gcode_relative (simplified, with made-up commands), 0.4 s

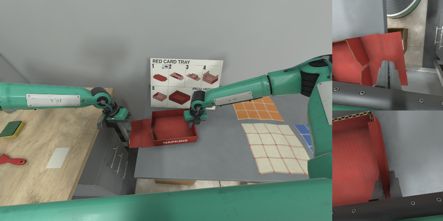R 529 -185 887, 0 0 -100, 4 -100 0, 9. L 497 155 959, -12 -34 -93, 32 88 -36, 1. Base. Head -4 50. Camera 133 -6 1522, 63 -5 -77, -8 -100 0

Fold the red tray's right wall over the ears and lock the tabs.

T1 G91 G1 X0.2 Y-6.1 Z-2.1 A0.0 B0.0 C0.0 S0.1
T2 G91 G1 X5.8 Y19.8 Z-12.6 A-7.0 B2.5 C9.8 S0.0
